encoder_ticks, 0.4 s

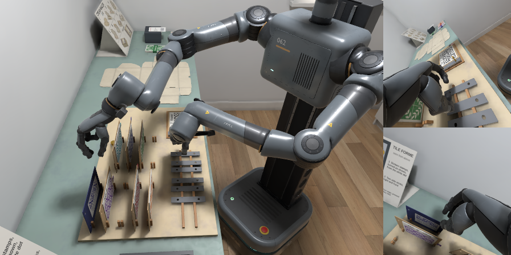R joints 68 40 -64 71 42 -66 90, 785 -165 212, 17 23 -96, 83 -56 1, 14, tips 17 32 123, 25 62 125, 6 62 125, -13 40 66. L joints 58 17 -62 82 88 -67 -50, 480 -144 75, -2 -2 -100, 40 92 -2, 13, tips 17 -26 108, 26 -67 109, 6 -43 75, -13 -40 67. Torso joints 637. Base. Camera 924 459 814, -48 -59 -65, -80 60 3
2818,2508,1324,2856,2524,1297,3070,14,17,32,123,25,62,125,6,62,125,-13,40,66,2708,2245,1341,2980,3046,1291,1475,13,17,-26,108,26,-67,109,6,-43,75,-13,-40,67,637,0,0,2048

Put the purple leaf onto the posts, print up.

2761,2498,1305,2887,2469,1317,3127,14,17,32,123,24,62,125,6,62,125,-13,40,66,2694,2335,1400,2943,3103,1229,1354,13,17,-26,108,25,-67,109,6,-43,74,-13,-40,66,637,0,0,2048
